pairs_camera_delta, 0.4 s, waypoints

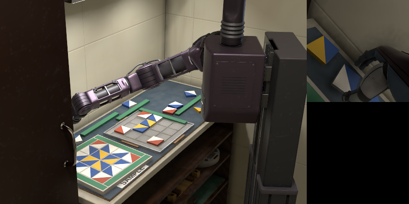R -346 149 1754, -2 90 44, -91 -20 36, 55, tips 13 5 105, 20 72 105, 6 73 105, -8 34 55, -18 33 50. Base. Camera 933, 1 -90 -43

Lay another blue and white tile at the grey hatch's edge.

position x=-2 y=+16 z=+6 rotation rx=-0.1 ry=-0.4 rz=-0.3 grip=+1 index index_x=+0 index_y=+0 index_z=+0 middle middle_x=+0 middle_y=+1 middle_z=+0 ring ring_x=+0 ring_y=+0 ring_z=+0 little little_x=+0 little_y=+0 little_z=-1
